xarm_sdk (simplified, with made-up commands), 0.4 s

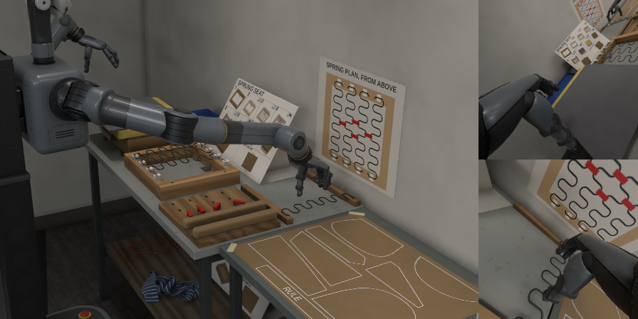R 709 -495 61, 2 2 -100, 100 2 2, 79, tips 17 -1 123, 28 94 125, 6 95 124, -13 40 67. L 431 489 277, 16 -7 -98, -86 49 -18, 96, tips 17 13 122, 29 -106 123, 6 -107 125, -18 -107 121. Base. Camera -582 -1996 960, 52 77 -38, 83 -56 1
right.set_servo_cartesian([708.7, -495.0, 61.3, 179.1, -0.9, 91.0])
right.set_gripper_position(701)
right.move_thumb(16.6, -1.2, 123.3)
right.move_index(27.9, 94.2, 124.7)
right.move_middle(5.6, 94.9, 124.4)
right.move_ring(-13.1, 40.0, 66.7)
left.set_servo_cartesian([431.0, 489.0, 276.8, -169.9, 1.0, -119.3])
left.set_gripper_position(850)
left.move_thumb(16.9, 12.7, 122.0)
left.move_index(29.1, -106.0, 123.5)
left.move_middle(5.6, -106.9, 124.6)
left.move_ring(-18.0, -107.0, 121.0)
base.move(0.0, 0.0, 0.0)

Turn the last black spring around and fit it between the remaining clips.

right.set_servo_cartesian([730.1, -505.4, 57.9, 178.8, -0.4, 85.8])
right.set_gripper_position(700)
right.move_thumb(16.8, -0.3, 123.4)
right.move_index(27.7, 94.6, 124.7)
right.move_middle(5.6, 95.0, 124.4)
right.move_ring(-13.2, 40.4, 66.1)
left.set_servo_cartesian([430.9, 489.1, 276.9, -169.9, 0.9, -119.4])
left.move_thumb(16.8, 12.6, 122.0)
base.move(0.0, -0.1, 0.0)
